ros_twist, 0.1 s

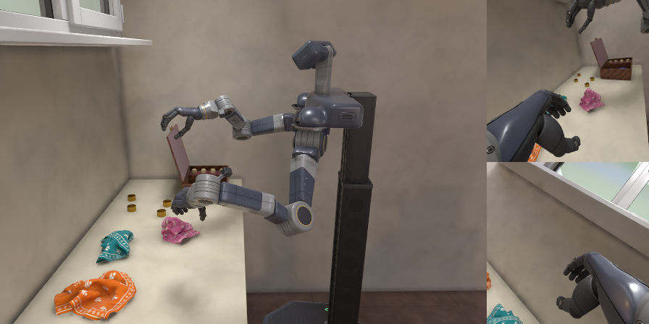R 598 138 1241, 57 33 -75, 65 38 66, 41, tips 14 18 124, 22 75 127, 4 73 126, -13 73 122, -29 75 110. L 446 411 1042, -2 -48 -87, -82 51 -26, 50, tips 15 -14 124, 21 -79 125, 4 -79 125, -12 -80 121, -28 -82 109. Base. Camera 164 1476 1542, 11 -95 -29, -99 -12 0

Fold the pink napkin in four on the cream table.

right_twist: {linear: {x: 0.041, y: -0.063, z: -0.197}, angular: {x: -0.22, y: 0.43, z: -0.01}}
right_gripper: {position: 0.049}
right_thumb: {thumb_x: 0.000, thumb_y: 0.000, thumb_z: 0.000}
right_index: {index_x: 0.000, index_y: 0.000, index_z: 0.000}
right_middle: {middle_x: 0.000, middle_y: 0.000, middle_z: 0.000}
right_ring: {ring_x: 0.002, ring_y: 0.011, ring_z: -0.005}
right_little: {little_x: 0.005, little_y: 0.015, little_z: -0.005}
left_twist: {linear: {x: 0.000, y: 0.000, z: 0.000}, angular: {x: 0.00, y: 0.00, z: 0.00}}
left_gripper: {position: 0.050}
left_thumb: {thumb_x: 0.000, thumb_y: 0.000, thumb_z: 0.000}
left_index: {index_x: 0.000, index_y: 0.000, index_z: 0.000}
left_middle: {middle_x: 0.000, middle_y: 0.000, middle_z: 0.000}
left_ring: {ring_x: 0.000, ring_y: 0.000, ring_z: 0.000}
left_little: {little_x: 0.000, little_y: 0.000, little_z: 0.000}
cmd_vel: {linear: {x: 0.000, y: 0.000}, angular: {z: 0.00}}
